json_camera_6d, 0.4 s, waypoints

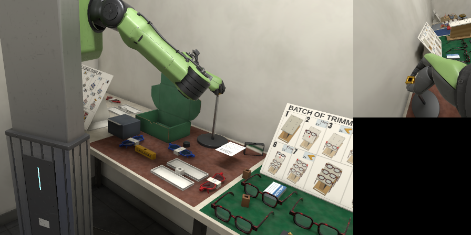R 189 -122 1312, 37 42 83, 77 35 -53, 9, tips 14 30 124, 15 63 125, 6 45 63, -10 43 56. Base. Camera 578, 7 -94 -34
{"arm": {"position": [0.189, -0.122, 1.312], "rotation": [0.512, -0.836, 0.198, 0.774, 0.350, -0.527], "gripper": 0.009, "thumb": [0.014, 0.030, 0.124], "index": [0.015, 0.063, 0.125], "middle": [0.006, 0.045, 0.063], "ring": [-0.010, 0.043, 0.056]}, "base": [0.000, 0.000, 0.000]}

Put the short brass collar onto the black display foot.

{"arm": {"position": [0.188, -0.114, 1.315], "rotation": [0.510, -0.837, 0.197, 0.775, 0.348, -0.528], "gripper": 0.000, "thumb": [0.016, 0.048, 0.118], "index": [0.018, 0.044, 0.118], "middle": [0.006, 0.045, 0.063], "ring": [-0.010, 0.044, 0.056]}, "base": [0.000, 0.000, -0.001]}
